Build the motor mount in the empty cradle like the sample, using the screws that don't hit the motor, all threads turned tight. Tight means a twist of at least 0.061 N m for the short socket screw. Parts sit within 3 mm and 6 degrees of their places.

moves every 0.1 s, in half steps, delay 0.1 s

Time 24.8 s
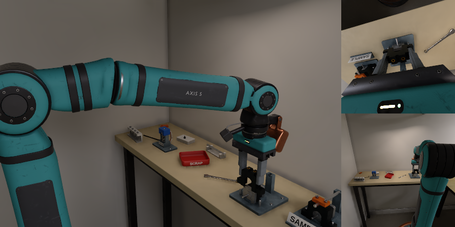C518 R555613448500600500444500583052

R498510499500500500500
R498510499
R498512499
R500512500
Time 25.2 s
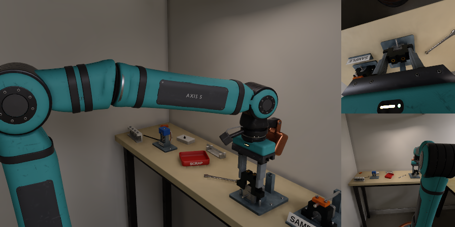C518 R554615448500600500444500583052

R500512500
R500512500
R498512499
R498512499
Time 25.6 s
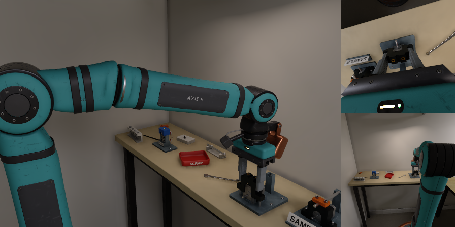C518 R555618448500600500444500583052

R498510499
R498512499
R498510499
R498512499
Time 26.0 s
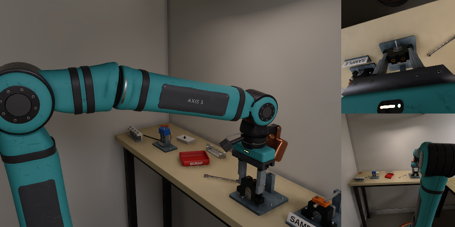C518 R555620448500600500444500583052

R497512498
R497512498
R497510498
hold
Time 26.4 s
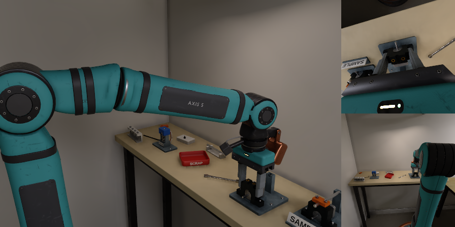C518 R555623448500600500444500583052

R498500499
hold
hold
R498500499500500500510
hold
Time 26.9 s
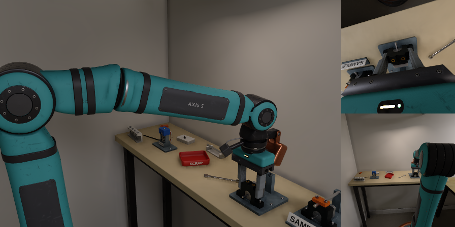C518 R555623448500600500444500583056

hold
hold
R498488499
R498470499
R498448503501498498500
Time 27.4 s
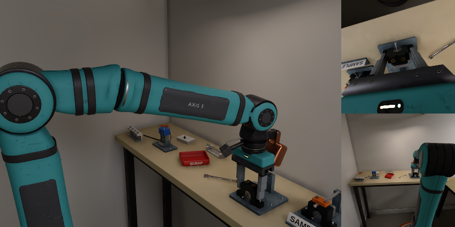C518 R555623448500600500444500583062

R497428512502492497500
R493426534504478491500
R492438563507458483500
R490458590512442477460
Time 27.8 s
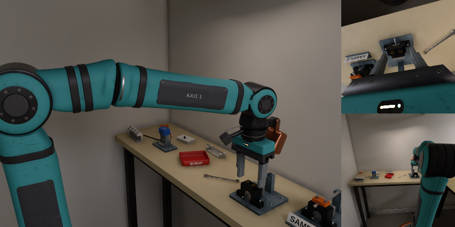C518 R555612451503600501438501579062

R489476606516434475500
R488486613520430475500
R486492617522430477500
R485494620526430481500
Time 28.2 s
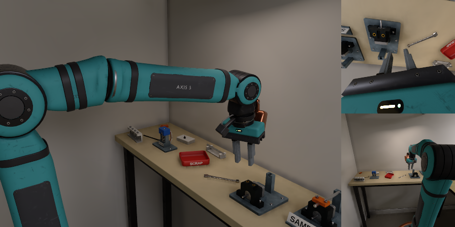C518 R553608466513599511416505555022

R481494620529430483500
R479496620531430486500
R477498621532428489500
R478502622533428492500
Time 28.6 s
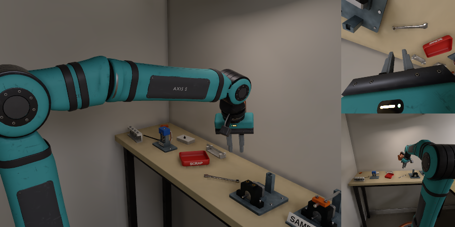C518 R551607487515594531402510518022

R476504622534428495500
R474514620536430501500
R472528618536432504500
R475544607531438507500
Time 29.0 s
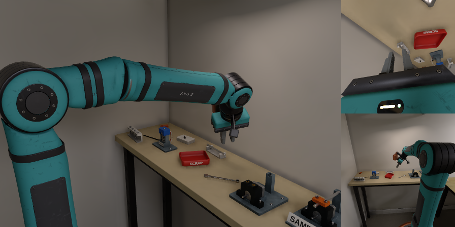C518 R546609510498585553404514475022

R477560587525450506500
R483562564517466505500
R485554539
R490536522505492503500
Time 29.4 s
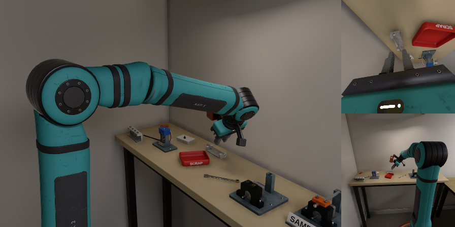C518 R543617523481577561413516453022

R492518509
R496506502
hold
hold
